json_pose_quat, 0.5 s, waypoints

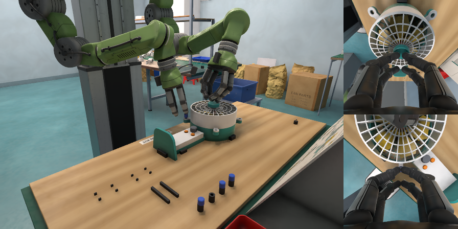R 348 10 90, 19 18 -97, 71 -70 0, 0, tips 18 -7 146, 18 8 147, -18 7 147, -18 -7 147. L 428 80 141, 0 -42 -91, 100 1 0, 3, tips 18 10 146, 18 -9 146, -18 -10 146, -18 10 146. Base. Camera 853 -475 351, -70 61 -37, 67 75 -2
{"right": {"position": [0.348, 0.010, 0.090], "rotation": [0.049, -0.914, -0.383, -0.122], "gripper": 0.000, "thumb": [0.018, -0.007, 0.146], "index": [0.018, 0.008, 0.147], "middle": [-0.018, 0.007, 0.147], "ring": [-0.018, -0.007, 0.147]}, "left": {"position": [0.428, 0.080, 0.141], "rotation": [0.153, 0.689, 0.693, -0.150], "gripper": 0.003, "thumb": [0.018, 0.010, 0.146], "index": [0.018, -0.009, 0.146], "middle": [-0.018, -0.010, 0.146], "ring": [-0.018, 0.010, 0.146]}, "base": [0.000, 0.000, 0.000]}

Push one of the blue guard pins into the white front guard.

{"right": {"position": [0.348, 0.010, 0.078], "rotation": [0.052, -0.915, -0.381, -0.121], "thumb": [0.018, -0.003, 0.145], "index": [0.018, 0.001, 0.144], "middle": [-0.018, -0.001, 0.144], "ring": [-0.018, 0.001, 0.144]}, "left": {"position": [0.427, 0.080, 0.136], "rotation": [0.150, 0.686, 0.696, -0.150], "gripper": 0.006, "thumb": [0.018, 0.012, 0.147], "index": [0.018, -0.010, 0.146], "middle": [-0.018, -0.010, 0.147]}}
